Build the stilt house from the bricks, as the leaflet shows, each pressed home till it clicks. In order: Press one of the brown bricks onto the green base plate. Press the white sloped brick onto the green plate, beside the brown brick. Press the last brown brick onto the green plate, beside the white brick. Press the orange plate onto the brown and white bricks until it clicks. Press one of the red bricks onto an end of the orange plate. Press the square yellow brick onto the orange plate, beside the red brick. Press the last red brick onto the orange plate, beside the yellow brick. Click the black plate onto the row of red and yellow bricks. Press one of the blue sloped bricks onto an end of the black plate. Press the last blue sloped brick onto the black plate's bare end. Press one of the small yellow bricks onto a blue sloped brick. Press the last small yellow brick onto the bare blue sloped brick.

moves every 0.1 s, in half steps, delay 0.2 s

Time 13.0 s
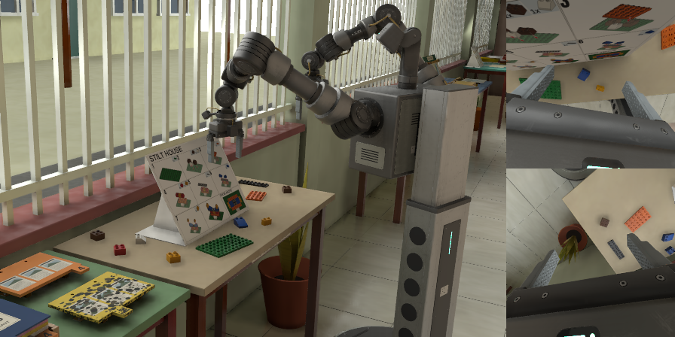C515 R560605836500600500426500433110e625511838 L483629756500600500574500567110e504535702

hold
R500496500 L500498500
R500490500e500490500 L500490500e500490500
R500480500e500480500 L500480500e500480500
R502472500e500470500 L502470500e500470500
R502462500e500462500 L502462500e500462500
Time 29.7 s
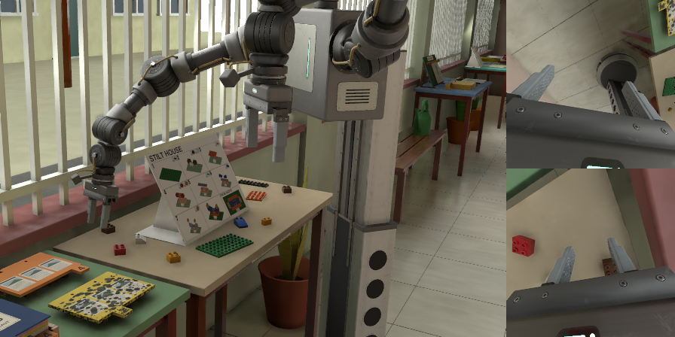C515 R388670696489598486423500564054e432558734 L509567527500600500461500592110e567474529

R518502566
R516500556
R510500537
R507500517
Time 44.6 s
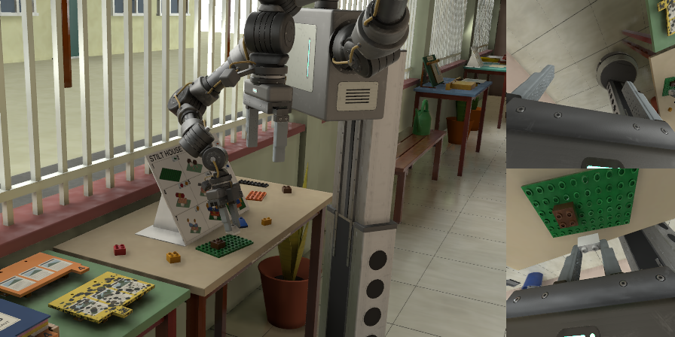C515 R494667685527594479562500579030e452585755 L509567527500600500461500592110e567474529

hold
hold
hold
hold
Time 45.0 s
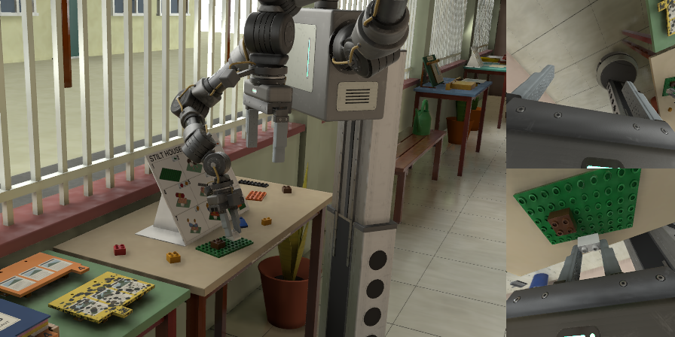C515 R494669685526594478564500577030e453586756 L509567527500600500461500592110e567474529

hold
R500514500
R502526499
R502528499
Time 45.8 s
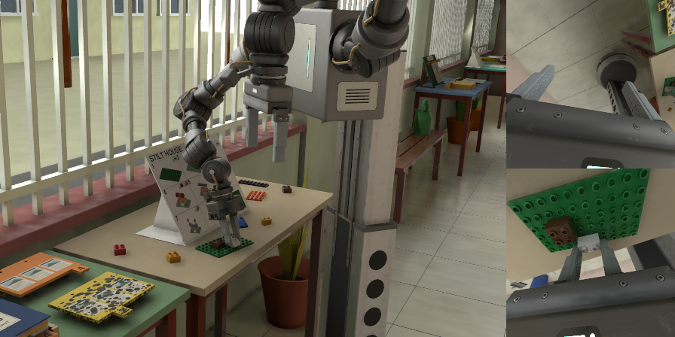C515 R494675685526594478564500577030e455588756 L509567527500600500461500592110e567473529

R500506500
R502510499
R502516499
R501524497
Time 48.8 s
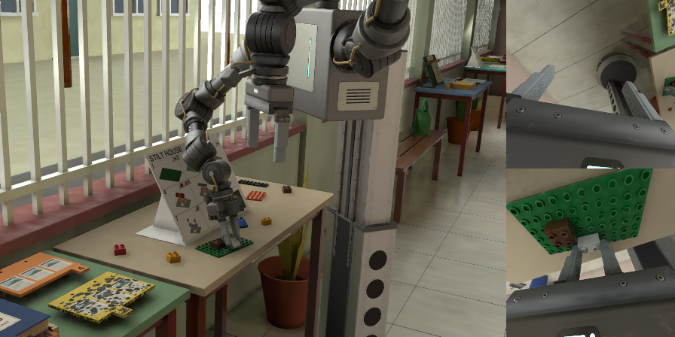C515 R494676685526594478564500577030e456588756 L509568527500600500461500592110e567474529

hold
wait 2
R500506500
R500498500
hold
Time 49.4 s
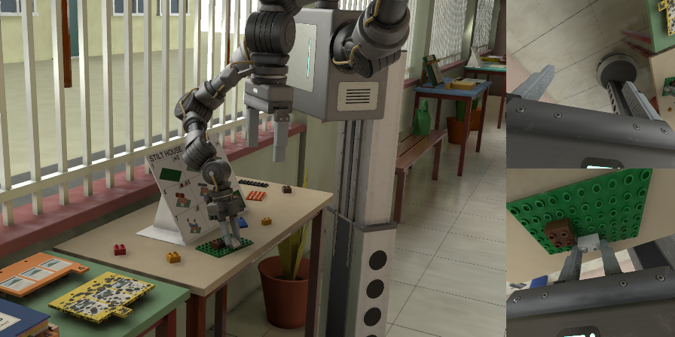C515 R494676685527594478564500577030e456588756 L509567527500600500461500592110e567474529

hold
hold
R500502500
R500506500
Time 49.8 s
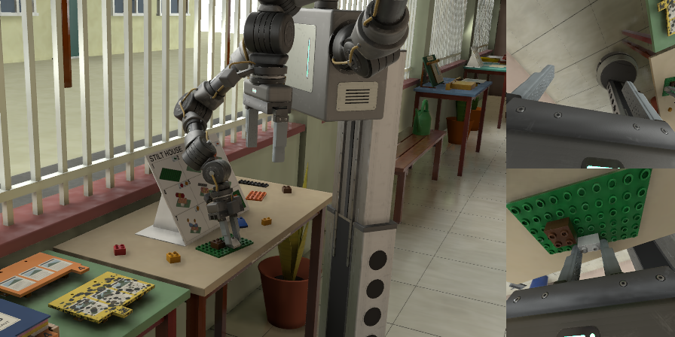C515 R494675685526594478564500577030e456588755 L509567527500600500461500592110e567473529

R500508500
R500512500
R502518499
R502524499
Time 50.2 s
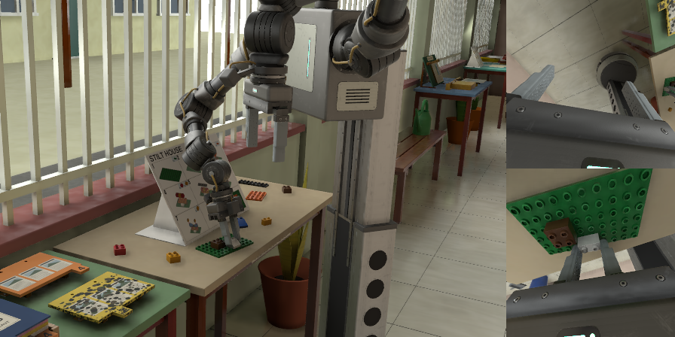C515 R494676685526594478564500577030e456588755 L509567527500600500461500592110e567473529

R501530497
R503532497
R502530499
R502524499 L495502498
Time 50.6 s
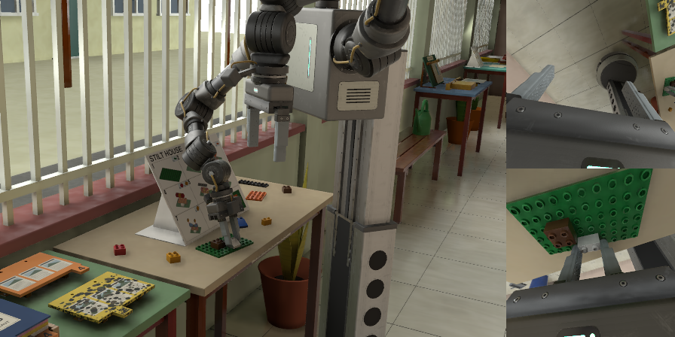C515 R494676685527594478564500577030e456588755 L510567527500600500461500592110e566473529

R500516500
R500514500
hold
hold
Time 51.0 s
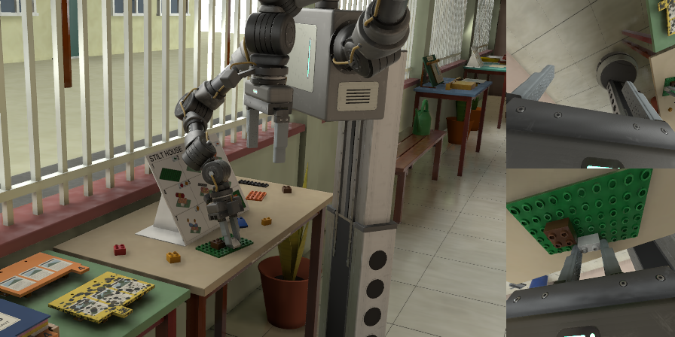C515 R494676685527594478564500577030e456589756 L509568527500600500461500592110e567474529

hold
hold
R500506500
R500498500
hold
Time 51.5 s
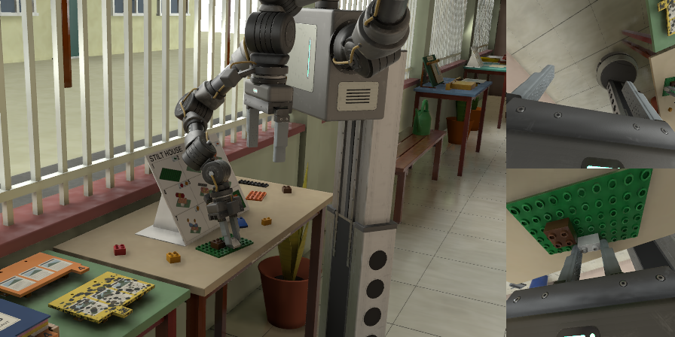C515 R494676685527594478564500577030e456588756 L509567527500600500461500592110e567474529

hold
R500502500
hold
R500504500
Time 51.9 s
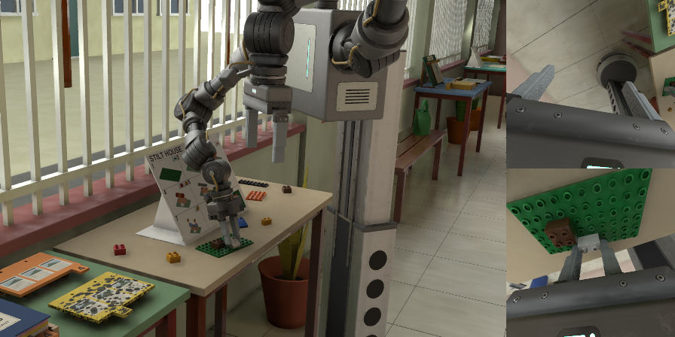C515 R494676685526594478564500577030e456589755 L509567527500600500461500592110e567474529

R500506500
R500512500
R502518499
R502524499
R502530499
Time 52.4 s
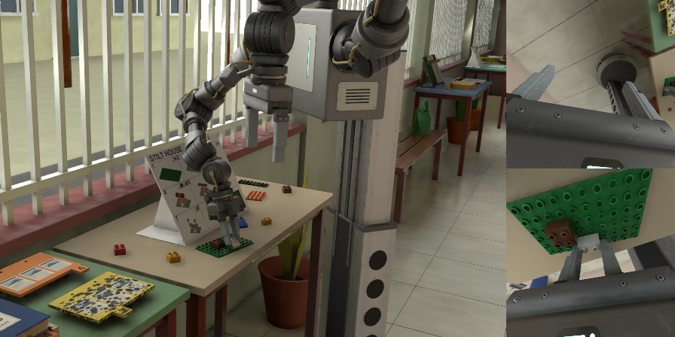C515 R494676685526594478564500577030e456589755 L509567527500600500461500592110e567473529

R504532499
R502530499
R502524499
R500516500499500498500
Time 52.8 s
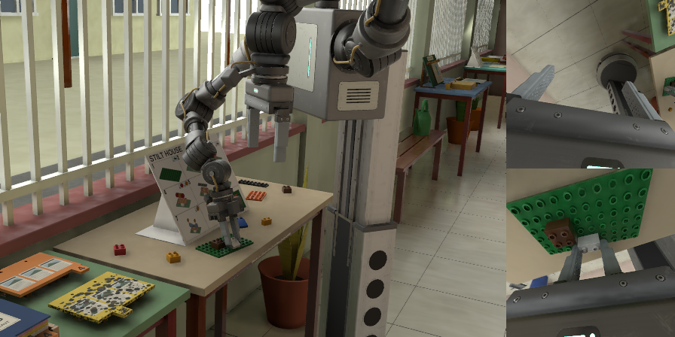C515 R494676685526594478564500577030e456589755 L510567527500600500461500592110e566474529

R500514500
hold
hold
hold
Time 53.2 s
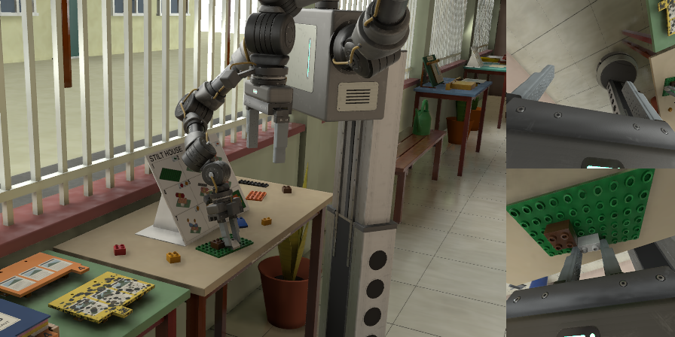C515 R494677685527594478564500577030e456589756 L509568527500600500461500592110e567474529

hold
R502506499501500502516
hold
hold
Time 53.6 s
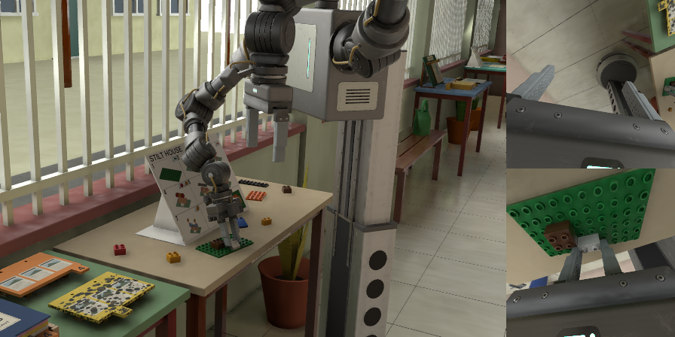C515 R494677685527594478564500577030e456589756 L509567527500600500461500592110e567474529

R501506502500500500500
hold
hold
hold
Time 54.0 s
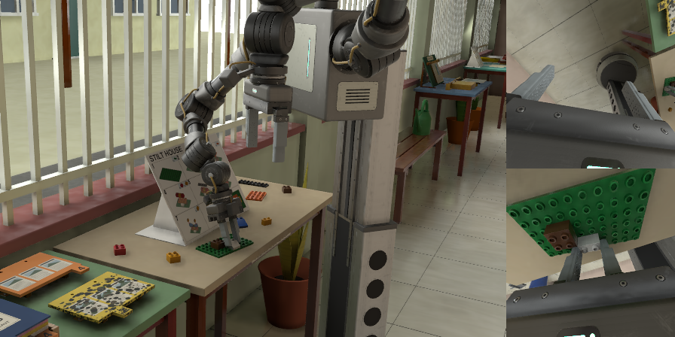C515 R494677685527594478564500577030e456589756 L509567527500600500461500592110e567474529

hold
hold
hold
R502500499
hold
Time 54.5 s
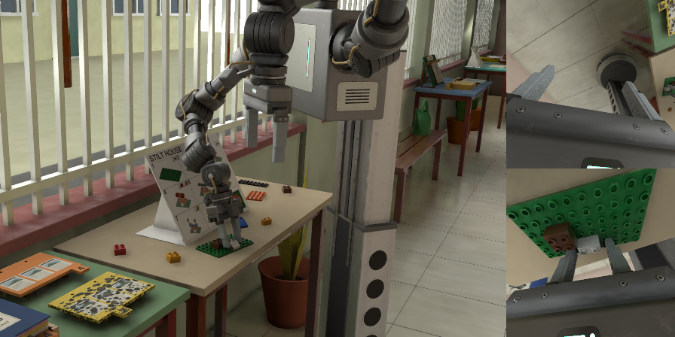C515 R494677685527594478564500577046e457589756 L509567527500600500461500592110e567474529

hold
hold
R500476500
R500452506501498502508e480476504
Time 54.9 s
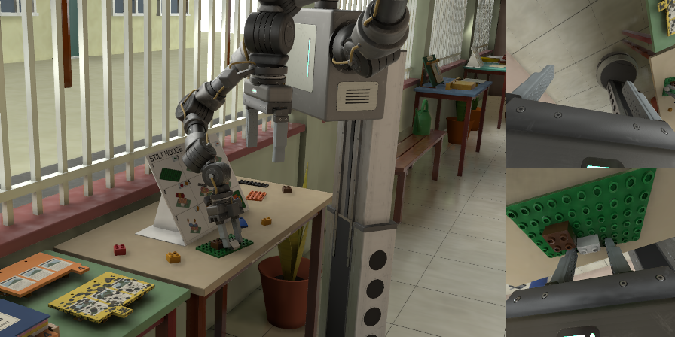C515 R494677685527594478564500577046e457589756 L509567527500600500461500592110e567474529

R510440535501492504500e479466523
R521448569503486503500
R529468594504484505500
R533486608504482505500
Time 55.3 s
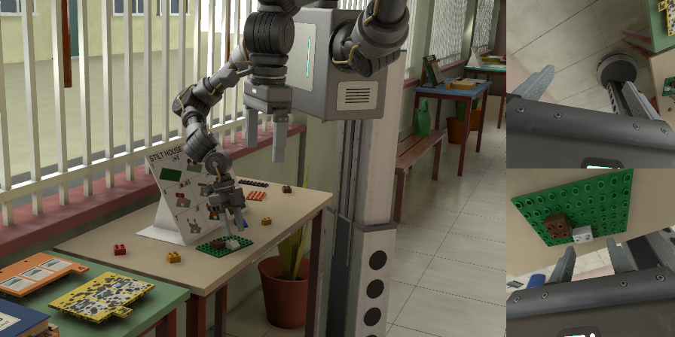C515 R495668689526594480561500579054e454585758 L509568527500600500461500592110e566473529

R536498611504482505500
R536500611504482505500
R534500607504482505500
R533500608502482506500
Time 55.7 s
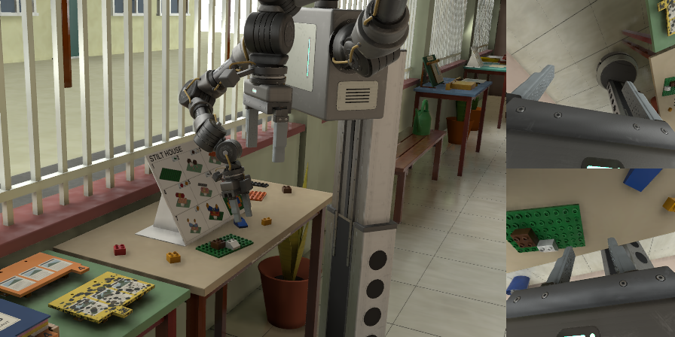C515 R502665711524596486550500586054e457580773 L509567527500600500461500592110e566473529

R533502608503484507500
R534502611503484507500
R533500609502482506500
R533500610502482506500
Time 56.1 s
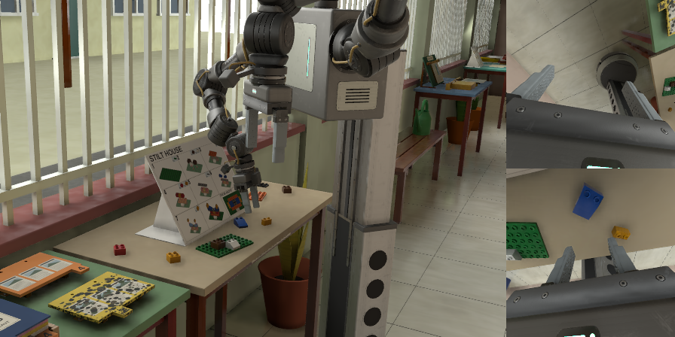C515 R510665737521597492538500592054e470569796 L509567527500600500461500592110e567473529

R532500606500482506500
R533500608501482508500
R533500608501482508500
R533500609501482508500
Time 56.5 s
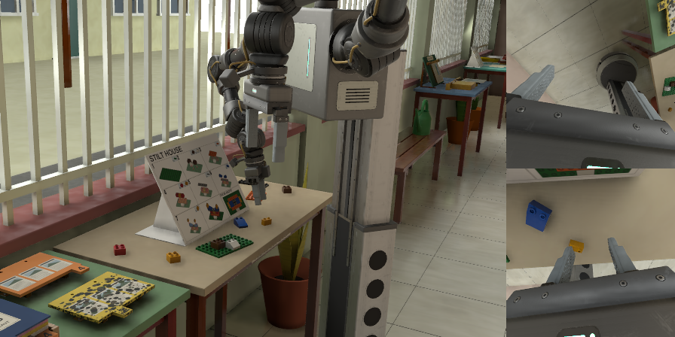C515 R516665757518598495527500596054e478559807 L509567527500600500461500592110e566473529

R532500606500482506500
R532500606500482506500
R532500606501482508500
R532500608501482508500
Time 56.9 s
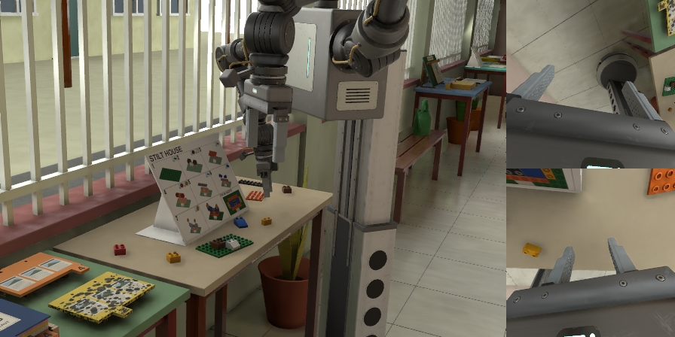C515 R523665782513599498513500599054e486547815 L509567527500600500461500592110e567473529

R532500606500484506500
R532500606500484506500
R534500607501482508500e516514502
R534500607501482508500
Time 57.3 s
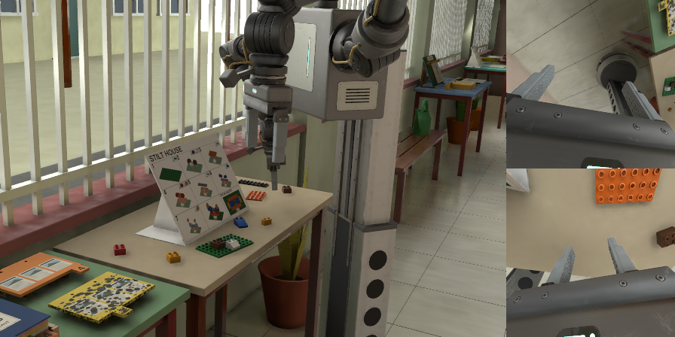C515 R530665804508600500500500600054e489544817 L509567527500600500461500592110e566473529

R529502605499482507500
R532504606500484506500
R528512592500486506500
R524518575500488506500
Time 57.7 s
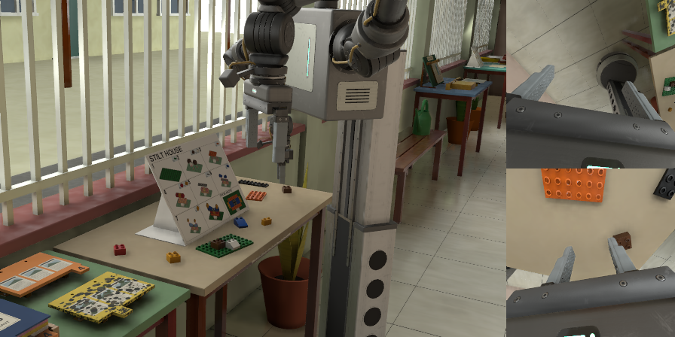C515 R537666827503600500487500599054e494549817 L509567527500600500461500592110e567473529

R516522550500490504500
R509524527501494502500
R502516510501496502500
R499506503
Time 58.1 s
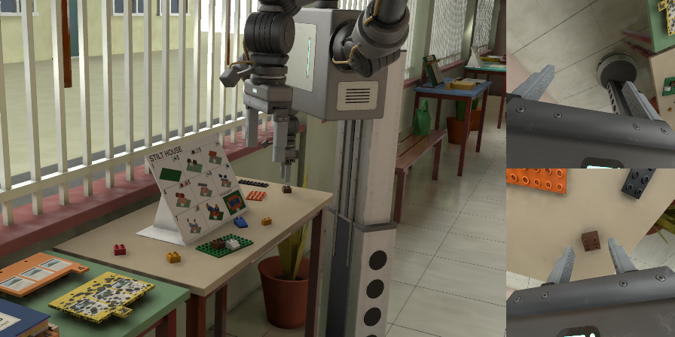C515 R540670838500600499480501598054e502557816 L509567527500600500461500592110e567473529

hold
hold
hold
R504506499500502500500
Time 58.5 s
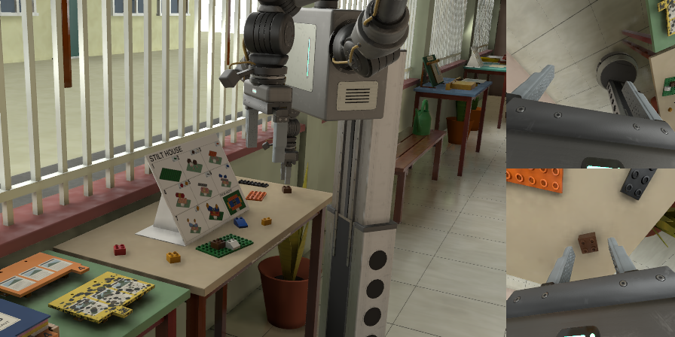C515 R540671838500600500479500598054e503558816 L509568527500600500461500592110e567473529

R507514497
R510518494500502500500
R509518494502502499500
R507526495
R502530499500502500500
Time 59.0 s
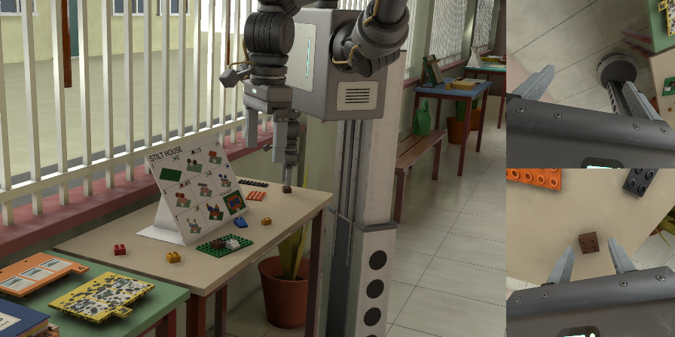C515 R542673838500600500480500598054e504560815 L509567527500600500461500592110e567473529

R500526500
R500516500
hold
R500502500
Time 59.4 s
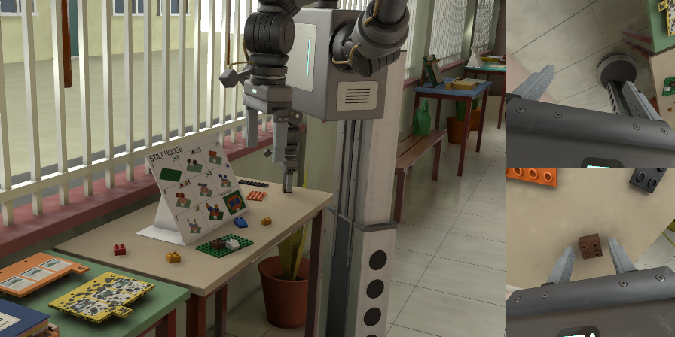C515 R542678837500600500482500598054e507564814 L509567527500600500461500592110e567473529

R500500500500500500460
R500500500500500500460
R500500500500500500460
R500500500500500500460
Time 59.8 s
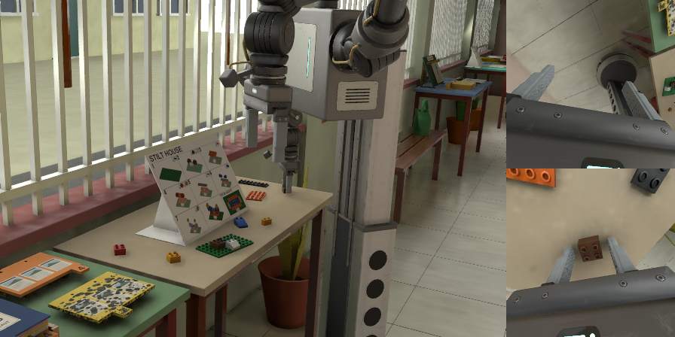C515 R542679837500600500482500598050e507565814 L509568527500600500461500592110e567473529

R500500500500500500469
hold
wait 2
R499476498500498500500
R497450488500496500500
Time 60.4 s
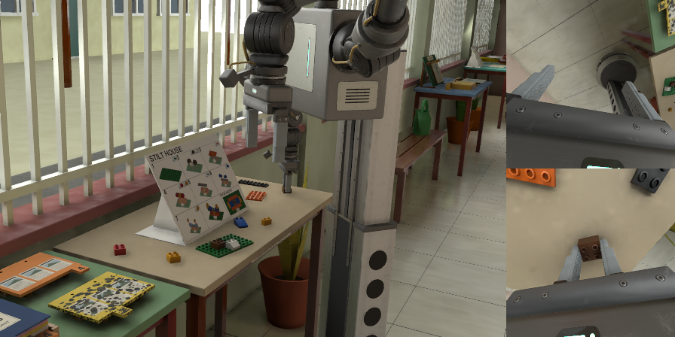C515 R542679837500600500482500598030e507565814 L509567527500600500461500592110e567473529

R487438462500492500500
R476444430500488500500
R467462408498486501500
R463480396497486499500
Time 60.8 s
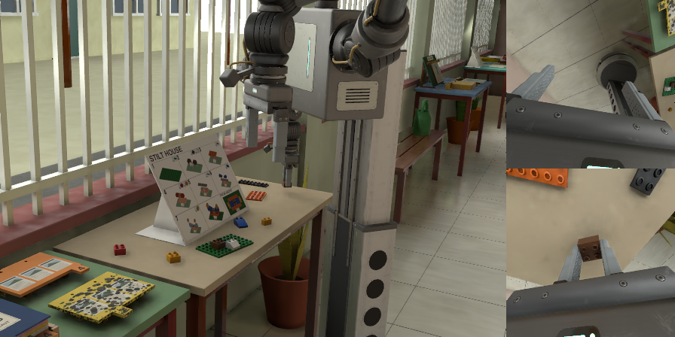C515 R541671834500600501479499598030e502558816 L509567527500600500461500592110e566473529

R462494395497486499500
R461500393500484500500
R464500394500484500500
R463500392498486501500
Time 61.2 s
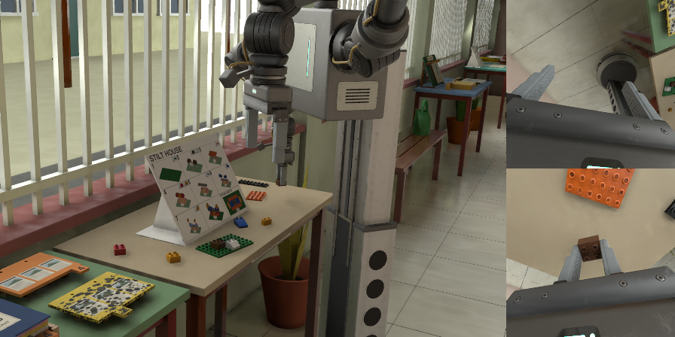C515 R534666814500600500469500595030e493549817 L509568527500600500461500592110e566473529

R462498395497486499500e478510489
R461500393500486500500
R462500395500486500500
R464498394500486500500
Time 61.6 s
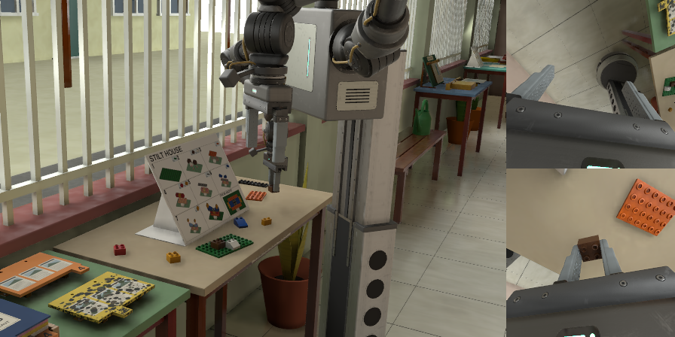C515 R526666792500600500459500591030e489550815 L509567527500600500461500592110e566473529

R463498396500486500500
R464500394498486501500
R462500395498486501500
R462498395499488498500
